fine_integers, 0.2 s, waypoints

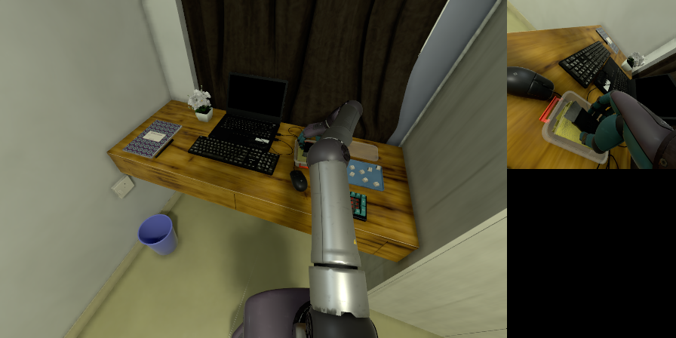R 730 -86 71, 10 -3 -99, 24 97 0, 36, tips 17 22 124, 20 73 125, 4 72 125, -12 71 122, -28 69 110. Base. Camera 23 154 695, 68 1 -74, 1 -100 0
72992,-8621,7062,3703,30178,-256,3562,1688,2157,12435,2014,7251,12540,431,7188,12500,-1230,7054,12160,-2760,6854,10958,0,0,0

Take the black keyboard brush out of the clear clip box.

72201,-8935,9379,4966,29926,-1113,2058,1860,5973,11013,1988,4959,11848,484,6030,12115,-1162,6422,12009,-2754,6836,10956,1,1,-1
